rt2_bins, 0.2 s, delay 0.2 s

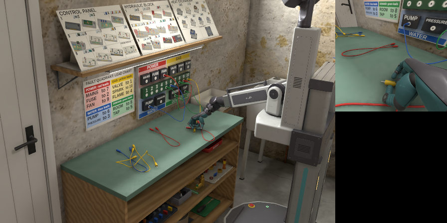R 577 13 13, -15 48 -86, 97 26 -3, 6, tips 17 30 104, 18 66 105, 6 37 87, -8 31 78, -18 32 70. Base. Camera -425 2015 1027, 48 -79 -37, -85 -53 2

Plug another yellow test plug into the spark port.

0 128 128 126 128 128 128 237 128 128 128 128 128 128 128 128 128 128 128 128 128 128 128 128 128 128
